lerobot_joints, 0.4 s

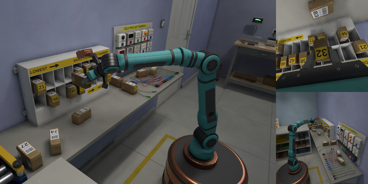R joints -29 11 84 -43 57 65, 842 282 262, 70 -27 -66, 36 93 0, 43. Base. Camera 387 1201 728, 15 -88 -46, -97 -21 9
{"j1.pos": -28.7, "j2.pos": 11.1, "j3.pos": 83.7, "j4.pos": -43.2, "j5.pos": 57.3, "j6.pos": 65.1, "grip.pos": 39, "forward.pos": 0.0, "left.pos": 0.0, "turn_left.pos": 0.0}

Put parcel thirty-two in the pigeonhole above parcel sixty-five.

{"j1.pos": -27.4, "j2.pos": 12.7, "j3.pos": 81.8, "j4.pos": -42.6, "j5.pos": 56.6, "j6.pos": 63.7, "grip.pos": 36, "forward.pos": 0.0, "left.pos": -0.1, "turn_left.pos": 0.0}
